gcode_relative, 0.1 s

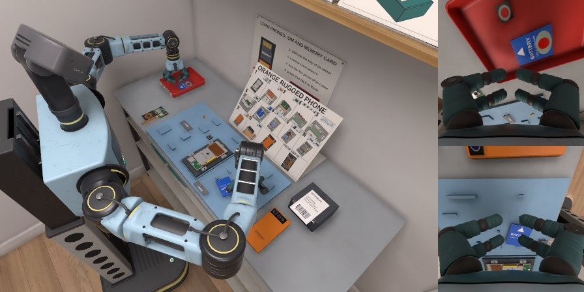R 464 -215 73, -1 0 -100, -98 -20 0, 21, tips 19 -19 109, 19 19 109, -19 19 109, -19 -19 109. L 471 479 62, -1 -9 -100, 98 -21 0, 11, tips 19 14 109, 19 -14 109, -19 -14 108, -19 14 108. Base. Camera 175 -588 900, 28 56 -78, 90 -44 1

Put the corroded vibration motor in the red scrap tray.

T1 G91 G1 X0.0 Y0.0 Z0.0 A0.0 B0.0 C0.0 S21.9
T2 G91 G1 X-3.7 Y-23.1 Z0.1 A0.0 B0.0 C-7.2 S11.6
